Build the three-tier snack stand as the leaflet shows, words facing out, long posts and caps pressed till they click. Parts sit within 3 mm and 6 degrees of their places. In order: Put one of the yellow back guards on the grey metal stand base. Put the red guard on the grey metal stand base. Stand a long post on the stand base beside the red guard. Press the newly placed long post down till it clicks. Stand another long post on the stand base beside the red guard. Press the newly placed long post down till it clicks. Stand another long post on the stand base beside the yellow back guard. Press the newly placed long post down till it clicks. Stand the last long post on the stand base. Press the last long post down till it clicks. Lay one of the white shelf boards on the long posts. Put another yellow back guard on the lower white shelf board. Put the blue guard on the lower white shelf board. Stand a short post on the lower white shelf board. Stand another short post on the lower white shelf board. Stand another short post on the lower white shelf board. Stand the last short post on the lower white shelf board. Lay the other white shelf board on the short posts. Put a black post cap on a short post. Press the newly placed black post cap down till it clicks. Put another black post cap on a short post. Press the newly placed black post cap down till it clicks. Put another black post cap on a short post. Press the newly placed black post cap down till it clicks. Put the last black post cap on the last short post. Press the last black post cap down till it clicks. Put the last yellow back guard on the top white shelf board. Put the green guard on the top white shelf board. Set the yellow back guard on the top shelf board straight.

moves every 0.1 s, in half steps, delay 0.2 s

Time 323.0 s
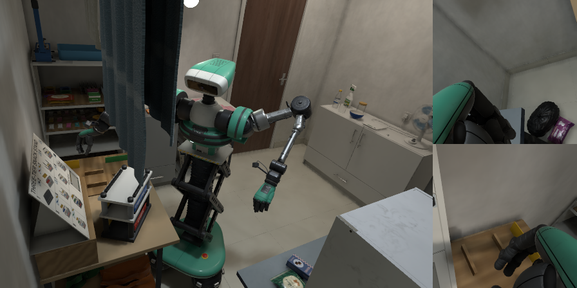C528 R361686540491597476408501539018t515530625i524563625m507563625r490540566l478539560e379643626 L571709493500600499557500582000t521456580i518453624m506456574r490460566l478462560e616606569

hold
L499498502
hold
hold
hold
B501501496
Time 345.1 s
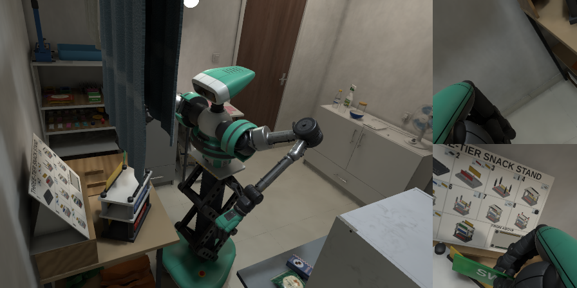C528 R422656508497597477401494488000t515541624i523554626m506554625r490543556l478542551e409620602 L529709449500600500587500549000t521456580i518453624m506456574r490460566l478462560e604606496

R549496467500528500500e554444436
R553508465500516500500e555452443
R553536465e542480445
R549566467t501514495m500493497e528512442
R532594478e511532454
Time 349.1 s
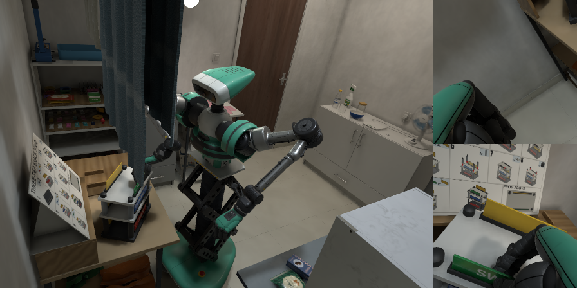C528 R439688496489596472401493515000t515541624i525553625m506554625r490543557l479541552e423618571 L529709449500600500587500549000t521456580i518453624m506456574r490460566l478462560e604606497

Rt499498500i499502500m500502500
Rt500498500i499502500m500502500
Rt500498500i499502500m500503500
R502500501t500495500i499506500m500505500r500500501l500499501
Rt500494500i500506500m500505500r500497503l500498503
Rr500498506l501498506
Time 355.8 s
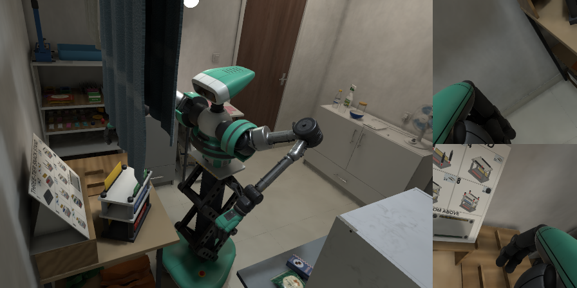C528 R401660534492600500401492509038t515520624i523574625m506574625r490540566l479539559e413609618 L529709449500600500587500549000t521456580i518453624m506456574r490460566l478462560e604606496

R483480570
R490486540
hold
hold
hold
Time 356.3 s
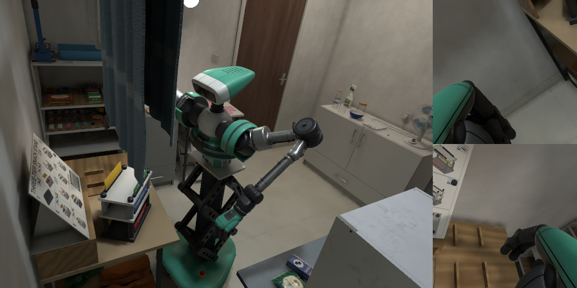C528 R396655551492600501401492509069t515505624i523589625m506589625r490540566l479539559e414612633 L529709449500600500587500549000t521456580i518453624m506456574r490460566l478462560e604606497

hold
hold
hold
hold
hold
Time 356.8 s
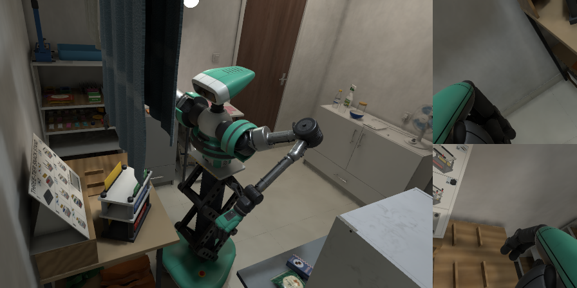C528 R396655550492600501401492509070t515505624i523589625m506589625r490540566l479539559e414612633 L529709449500600500587500549000t521456580i518453624m506456574r490460566l478462560e604606497

hold
hold
hold
hold
hold
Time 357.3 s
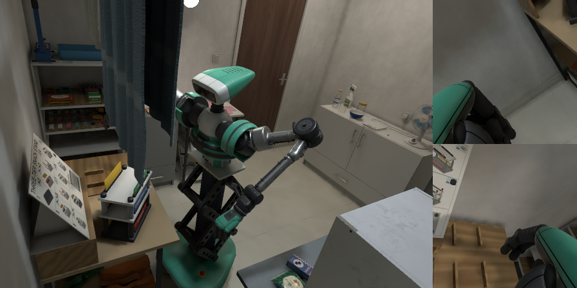C528 R396655550492600501401492509070t515505624i523589625m506589625r490540566l479539559e414612633 L529709449500600500587500549000t521456580i518453624m506456574r490460566l478462560e604606497

R500500500
hold
hold
hold
hold
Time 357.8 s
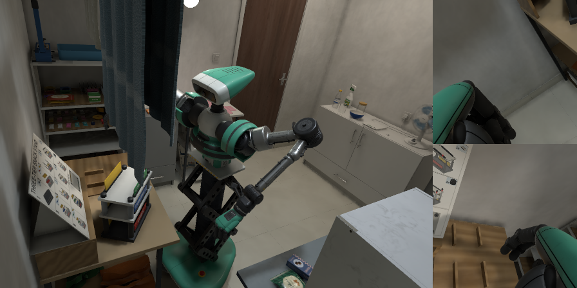C528 R396655550492600501401492509070t515505624i523589625m506589625r490540566l479539559e414612633 L529709449500600500587500549000t521456580i518453624m506456574r490460566l478462560e604606497

done
